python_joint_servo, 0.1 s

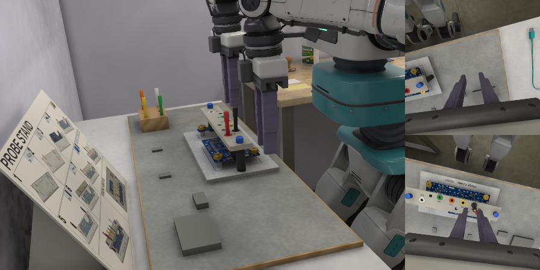R joints 104 5 -88 90 104 -93 76, 390 52 177, 0 0 -100, -17 99 0, 25. L joints 116 72 -102 118 -77 97 -134, 374 328 165, 0 0 -100, 0 100 0, 34. Torso joints 313. Base. Camera 550 1031 461, -7 -93 -35, -99 11 -9
right.servo_j([1.821, 0.082, -1.538, 1.576, 1.820, -1.619, 1.333])
right.gripper.move(0.025)
left.servo_j([2.017, 1.251, -1.785, 2.066, -1.349, 1.693, -2.332])
left.gripper.move(0.034)
torso.move(0.313)
base.move(0.000, 0.000, 0.000)

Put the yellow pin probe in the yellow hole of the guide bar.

right.servo_j([1.845, 0.181, -1.531, 1.557, 1.839, -1.660, 1.249])
